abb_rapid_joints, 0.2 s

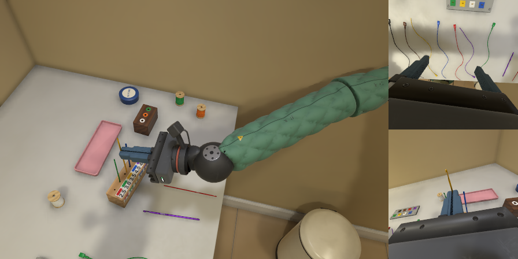R joints -47 106 41 126 8 -36 95, 784 -388 159, 96 17 -21, 17 -98 -1, 2. L joints 103 26 -85 106 104 -97 81, 680 -41 184, 0 0 -100, 0 -100 0, 110. Torso joints 461. Camera 539 -90 753, 17 -58 -80, -93 -37 7
T_ROB_R: MoveAbsJ [-46.8,106.2,41.2,126.5,8.4,-36.3,94.7], vmax, fine, tool0;
T_ROB_R: g_MoveTo 2.1;
T_ROB_L: MoveAbsJ [102.9,25.9,-84.7,105.7,103.8,-97.1,81.3], vmax, fine, tool0;
T_ROB_L: g_MoveTo 110.0;
Set_torso [460.9];

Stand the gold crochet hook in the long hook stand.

T_ROB_R: MoveAbsJ [-48.8,106.1,42.4,126.2,4.3,-36.4,96.9], vmax, fine, tool0;
T_ROB_R: g_MoveTo 0.5;
